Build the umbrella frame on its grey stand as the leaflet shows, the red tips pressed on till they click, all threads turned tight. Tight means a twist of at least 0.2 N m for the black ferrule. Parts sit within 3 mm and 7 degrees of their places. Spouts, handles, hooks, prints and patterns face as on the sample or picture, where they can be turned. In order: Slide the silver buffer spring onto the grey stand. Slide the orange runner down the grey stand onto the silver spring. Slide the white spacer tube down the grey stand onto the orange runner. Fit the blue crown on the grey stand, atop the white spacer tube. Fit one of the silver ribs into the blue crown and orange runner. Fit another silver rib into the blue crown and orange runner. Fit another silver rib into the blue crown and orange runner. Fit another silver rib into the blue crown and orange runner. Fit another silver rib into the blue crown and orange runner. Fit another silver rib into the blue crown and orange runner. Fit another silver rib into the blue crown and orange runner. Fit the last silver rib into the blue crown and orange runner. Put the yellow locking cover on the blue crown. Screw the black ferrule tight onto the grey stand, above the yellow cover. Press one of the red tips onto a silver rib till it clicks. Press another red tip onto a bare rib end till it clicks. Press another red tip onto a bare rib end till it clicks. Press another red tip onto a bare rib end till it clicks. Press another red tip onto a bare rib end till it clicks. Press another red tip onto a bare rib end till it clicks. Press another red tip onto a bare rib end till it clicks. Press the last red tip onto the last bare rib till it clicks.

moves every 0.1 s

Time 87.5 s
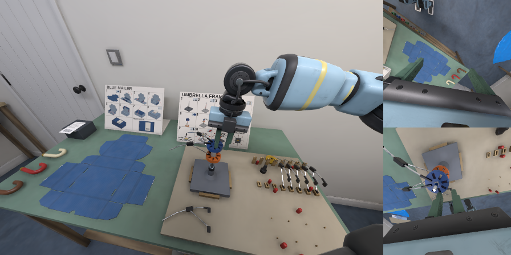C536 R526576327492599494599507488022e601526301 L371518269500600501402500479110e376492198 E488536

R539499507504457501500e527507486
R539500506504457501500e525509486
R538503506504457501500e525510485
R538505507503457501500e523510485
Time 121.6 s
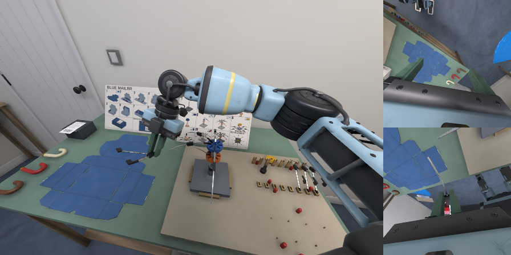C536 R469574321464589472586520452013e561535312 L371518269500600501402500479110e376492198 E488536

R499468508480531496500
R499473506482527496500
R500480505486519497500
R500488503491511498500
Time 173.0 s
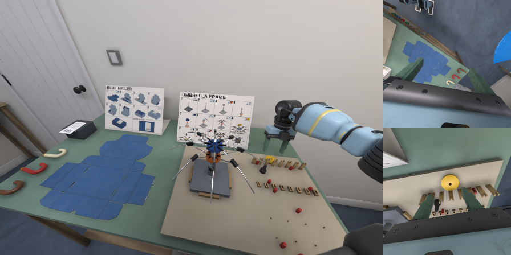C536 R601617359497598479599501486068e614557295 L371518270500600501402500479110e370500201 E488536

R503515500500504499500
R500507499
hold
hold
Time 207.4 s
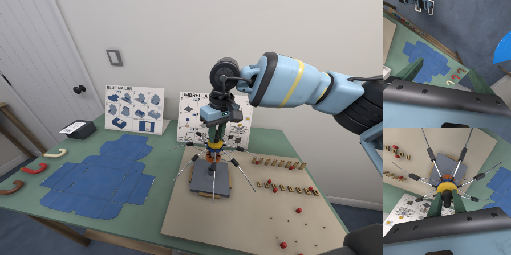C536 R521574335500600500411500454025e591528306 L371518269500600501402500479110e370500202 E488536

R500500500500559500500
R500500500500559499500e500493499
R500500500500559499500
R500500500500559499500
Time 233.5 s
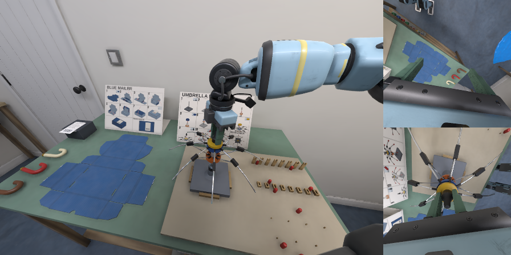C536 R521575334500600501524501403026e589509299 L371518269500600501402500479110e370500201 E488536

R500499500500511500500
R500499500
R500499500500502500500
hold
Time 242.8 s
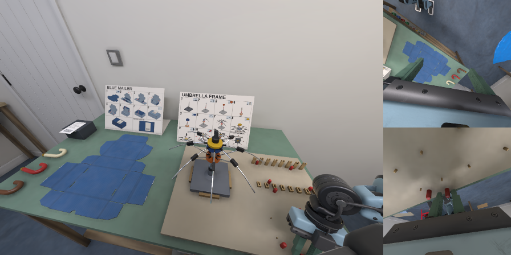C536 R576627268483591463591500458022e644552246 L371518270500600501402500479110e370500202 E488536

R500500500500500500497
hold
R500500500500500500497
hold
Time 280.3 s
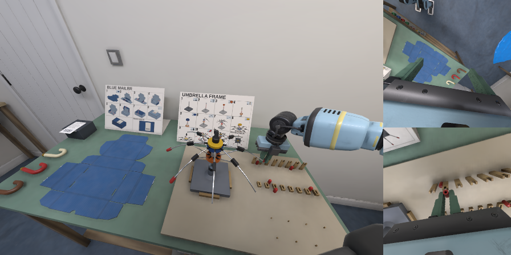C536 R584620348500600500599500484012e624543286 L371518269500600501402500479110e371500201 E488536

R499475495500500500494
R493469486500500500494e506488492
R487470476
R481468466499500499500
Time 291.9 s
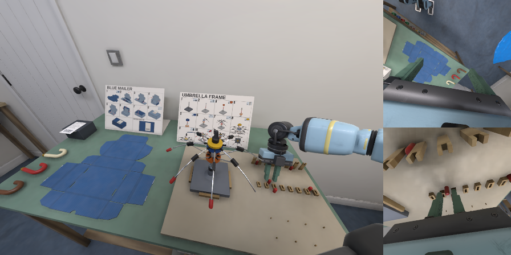C536 R584626326494591460599500483022e623547287 L371518270500600501402500479110e370500201 E488536

R499508497
R500505498
hold
hold
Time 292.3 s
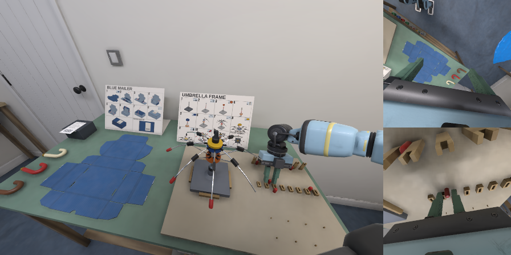C536 R584628326493591460599500483022e623548287 L371518270500600501402500479110e370500201 E488536

R500500500500500500497
R500500500500500500496
R500500500500500500497
hold
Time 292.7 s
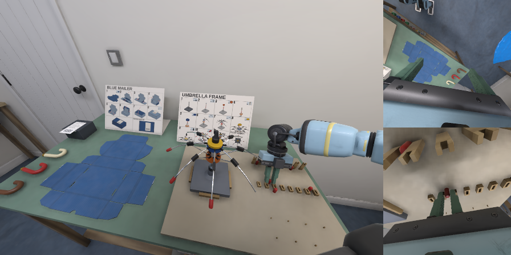C536 R584628326493591460599500483016e623548287 L371518270500600501402500479110e370500202 E488536

R500500500500500500497
hold
R500500500500500500497
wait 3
R500485503501500500500
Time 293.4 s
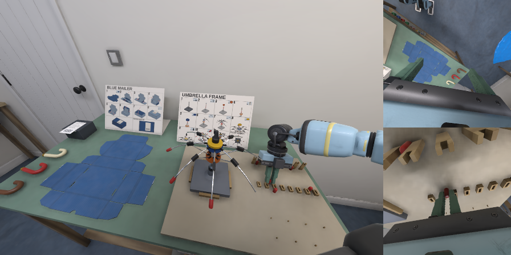C536 R584628326493591460599500483012e623548287 L371518270500600501402500479110e370500202 E488536

R501471510504500499500
R501466526511500498500
R502470543516500497500
R503483554519499497500
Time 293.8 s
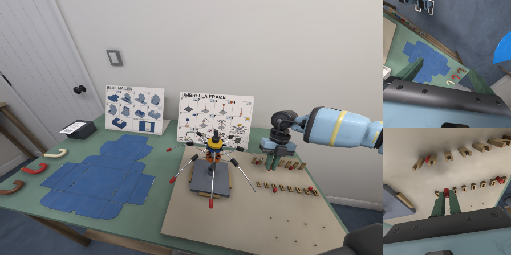C536 R584616334495595471599500483012e624543287 L371518270500600501402500479110e370500202 E488536

R503498556520499497500e488495512
R502509541517500497500
R500512521512500498500
R499509501507500499500
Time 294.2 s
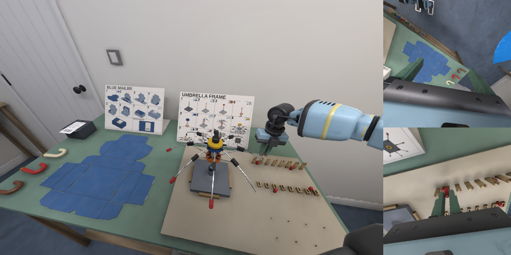C536 R585616354500600498599499484012e620542290 L371518269500600501402500479110e370500201 E488536

R498503489
R498501486
R498502487
R498504491
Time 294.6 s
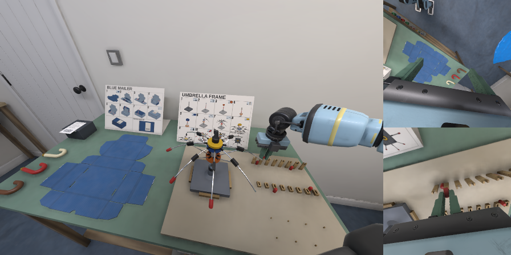C536 R584617349501600501599499484012e624543286 L371518269500600501402500479110e370500202 E488536

R499506495
R500508497
R500509499
R500506500
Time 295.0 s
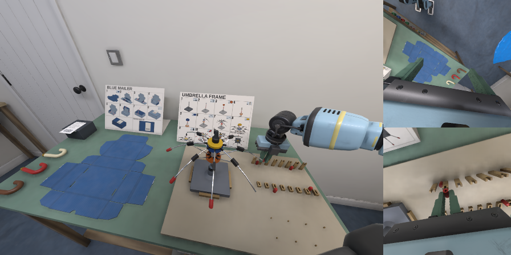C536 R584620348501600500599500484012e624544286 L371518269500600501402500479110e370500202 E488536

hold
hold
hold
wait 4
R500488498500500500494
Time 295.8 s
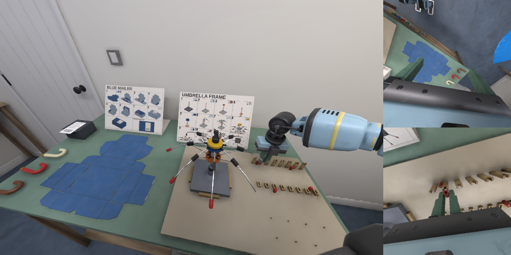C536 R584620348501600500599499484012e624544286 L371518269500600501402500479110e370500201 E488536

R499476494499498500494
R498473482498493501494
R497476469497487503500
R496477456495481504500
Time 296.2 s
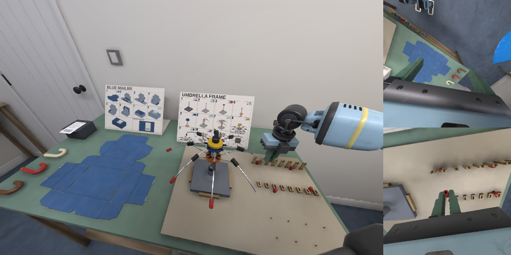C536 R583610340499600498600501494011e629542280 L371518269500600501402500479110e370500201 E488536

R494477447494477505500e519498473
R490479444493475507500e517499473
R484481444493473508500
R473486448494472508500
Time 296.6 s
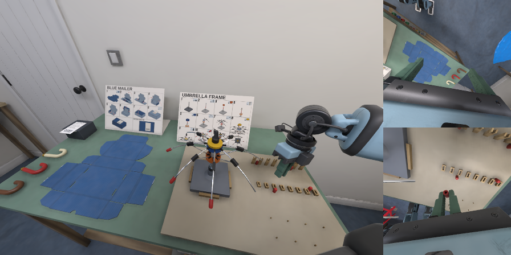C536 R577600314491599486593513535011e636542269 L371518270500600501402500479110e370500202 E488536

R464491452494473509500
R456495458494474510500
R453498464495476510500
R458499471496480509500e486492522
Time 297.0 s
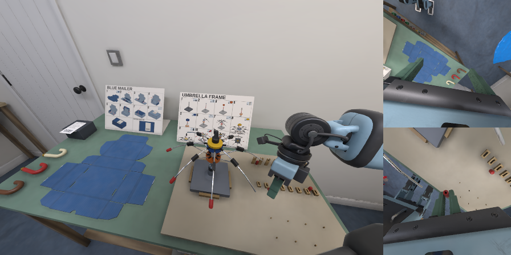C536 R558598297485596475571528565011e634542273 L371518270500600501402500479110e370500202 E488536

R467500480497485507500
R477501493499491504500
R486502502499496502500
R493501505
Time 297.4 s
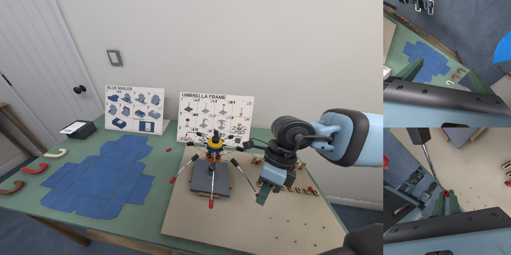C536 R549598294484594471561533572011e629539280 L371518270500600501402500479110e370500202 E488536

R498501502500500501500
hold
hold
hold
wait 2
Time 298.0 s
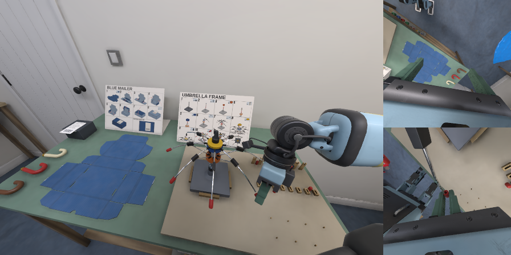C536 R549598295483594471561533572011e629539280 L371518270500600501402500479110e370500202 E488536

hold
hold
R499496502
R497492503501501501500
R496492504
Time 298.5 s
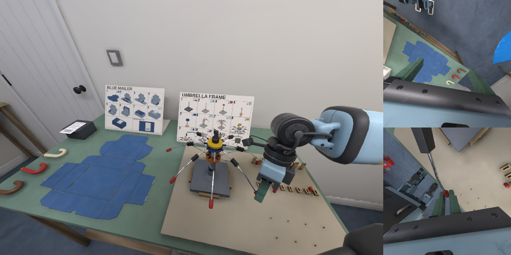C536 R548596295482594472561533572011e628539280 L371518270500600501402500479110e370500201 E488536

R497495504
R496495505
R495495505
R494495506
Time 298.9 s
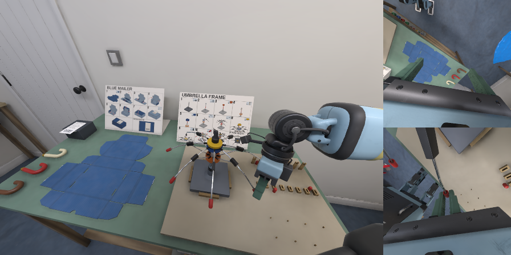C536 R547595297483594472561533572011e627538282 L371518270500600501402500479110e370500202 E488536

R494495507
R495496506
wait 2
R496496506
R495496507
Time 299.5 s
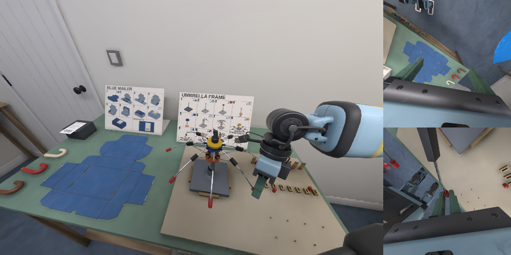C536 R546594297483594471561533572011e626538283 L371518270500600501402500479110e370500202 E488536

hold
hold
R496496507
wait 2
R497498505
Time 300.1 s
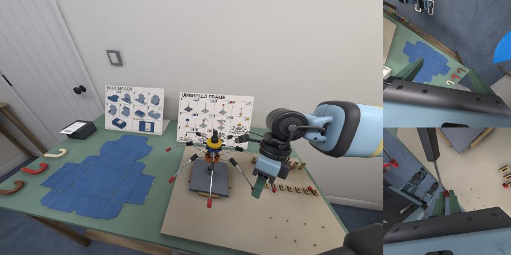C536 R546594297483594471561533572011e626538284 L371518270500600501402500479110e370500202 E488536

R498500504
R499502502
R500502501
R500502500
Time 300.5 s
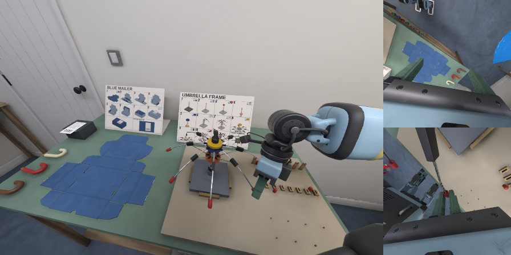C536 R547595297482594472561533572011e627538282 L371518270500600501402500479110e370500202 E488536

R500501500
hold
R500500500
R500500500500500500518
R500499500
hold
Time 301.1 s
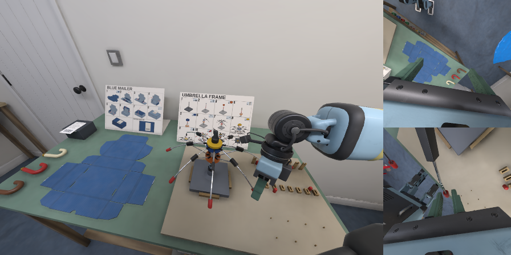C536 R547595297482594473561533572029e627538282 L371518270500600501402500479110e370500202 E488536

R501499500
hold
hold
hold
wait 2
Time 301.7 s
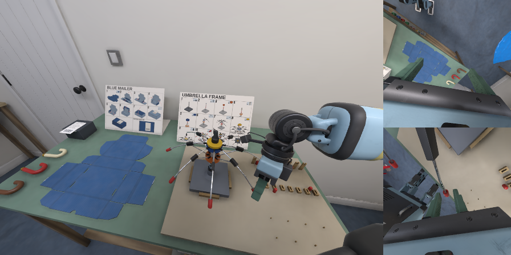C536 R547595297482594473561533572029e627538282 L371518270500600501402500479110e370500202 E488536

R503484504500500499500
R508473510501503498493
R519488514503515493500e508495490
R530512515506528488500e513502484
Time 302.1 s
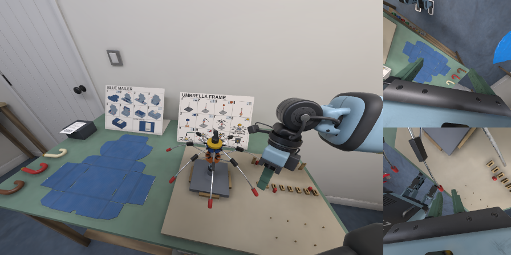C536 R551589301484596476570528566022e629537280 L371518270500600501402500479110e370500202 E488536

R535525516508534486500e515509481
R535529515509536487500e515512481
R533529515511537489500e514512480
R533529515512537491500e513511479
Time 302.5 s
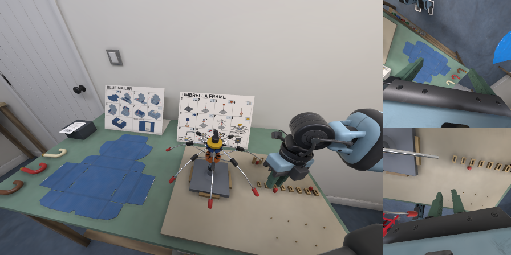C536 R566600307495600495597506522022e635540270 L371518269500600501402500479110e370500201 E488536

R534529515513536493500
R533529515513535494500
R528526513512531496500
R523522511510524498500
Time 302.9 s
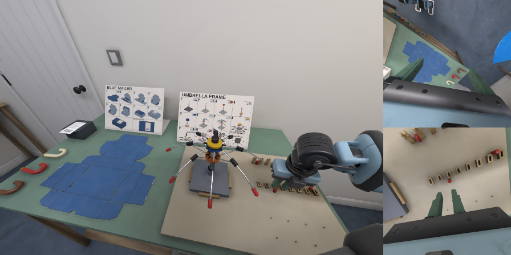C536 R582614314507599515594499466022e639546263 L371518270500600501402500479110e370500201 E488536

R514518508507514499500
R506514504503506500500
R501508502
R500502501
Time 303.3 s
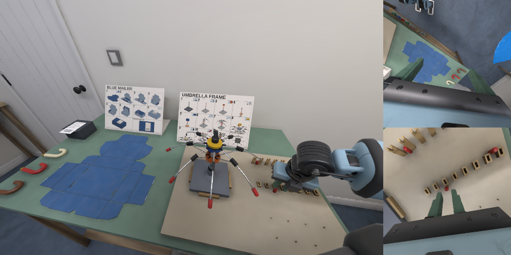C536 R584619316509598519591500458022e640547261 L371518270500600501402500479110e370500201 E488536

hold
hold
hold
R500511502500504499497
R499521504500508499496
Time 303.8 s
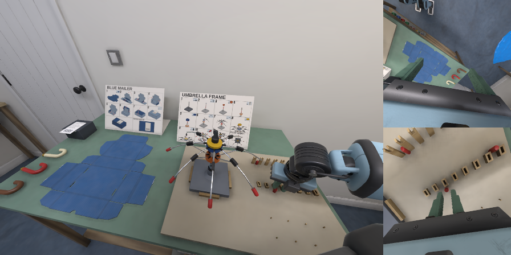C536 R584622316510598518589499454018e639547262 L371518270500600501402500479110e370500202 E488536

R500519504500506500500
R501512502
R501507501
R501505501
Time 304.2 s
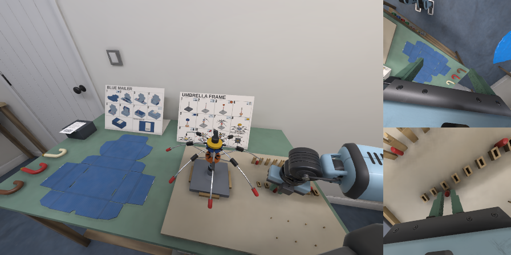C536 R585627317511598518587500451018e638548265 L371518270500600501402500479110e370500202 E488536

hold
hold
R499500500500501500497
hold
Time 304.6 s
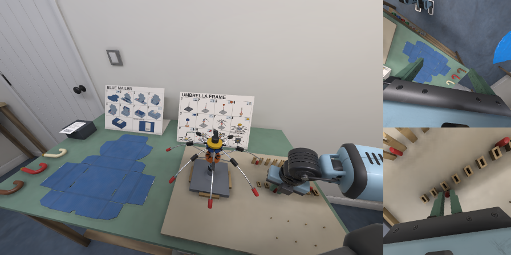C536 R585628317511598518587500450015e638548266 L371518270500600501402500479110e370500202 E488536

R500500500500500500497
hold
R500500500500500500497
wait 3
R500486504500499500500
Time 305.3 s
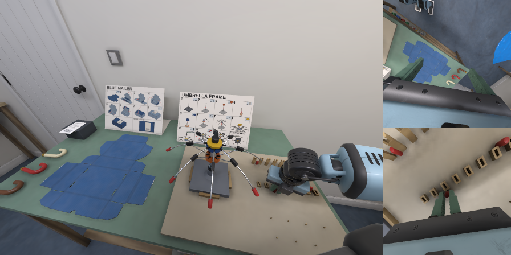C536 R585628317511598518587499450012e638548266 L371518270500600501402500479110e370500202 E488536

R501473512499497501500
R502474530496493501500
R504481546493490501500e486487527
R503484554492488502500e481485532
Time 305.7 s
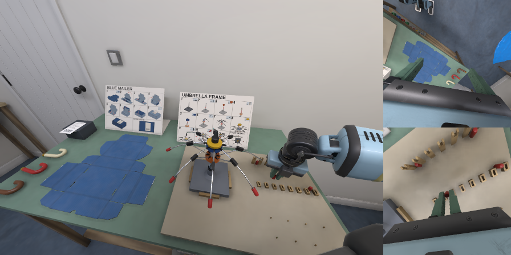C536 R586617330508599513591498459012e635544271 L371518269500600501402500479110e370500202 E488536

R503484556493487503500e477487534
R502487554494487503500e473489535
R501493549494488503500
R497505530495490502500
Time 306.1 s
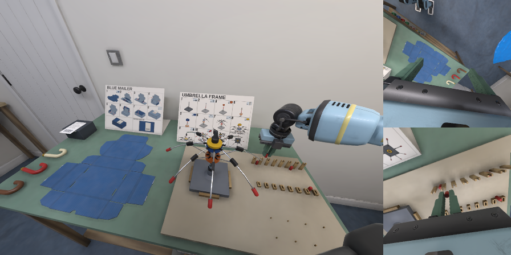C536 R587612351502600505597499475012e623540287 L371518270500600501402500479110e370500201 E488536

R494517507497493501500
R495513492
R497504485500499500500
R498501484
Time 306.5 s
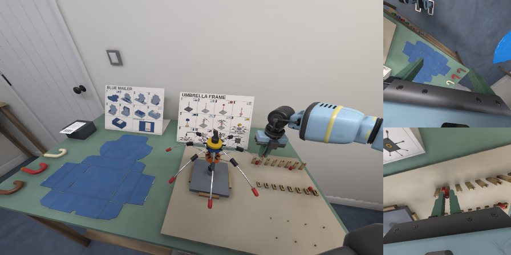C536 R585617352501600501599499484012e622542288 L371518270500600501402500479110e370500202 E488536

R498502487
R499505492
R499507495
R500509497
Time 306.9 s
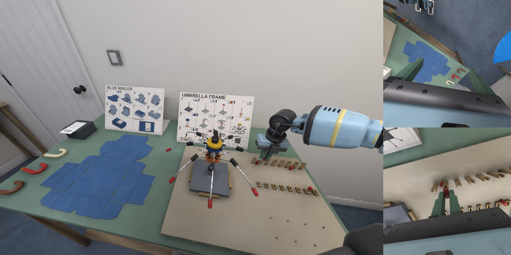C536 R584619348501600500599499484012e624543286 L371518270500600501402500479110e370500202 E488536

R500508499
R500506500
hold
hold
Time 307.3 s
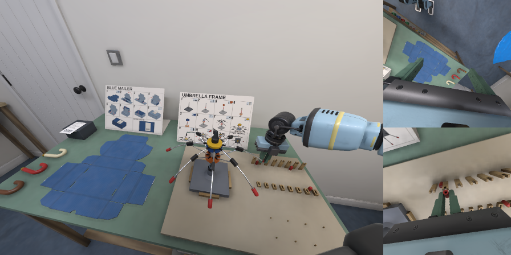C536 R584621348501600500599500484012e624544286 L371518270500600501402500479110e370500202 E488536

hold
hold
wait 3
R500502500
R500503501
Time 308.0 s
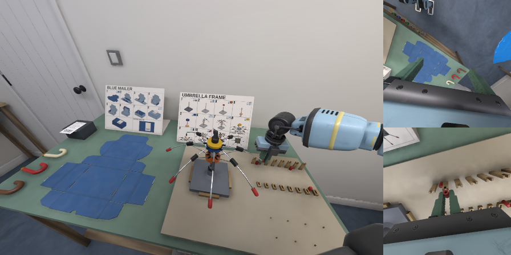C536 R584621348501600500599499484012e624544286 L371518270500600501402500479110e370500202 E488536

hold
hold
hold
hold
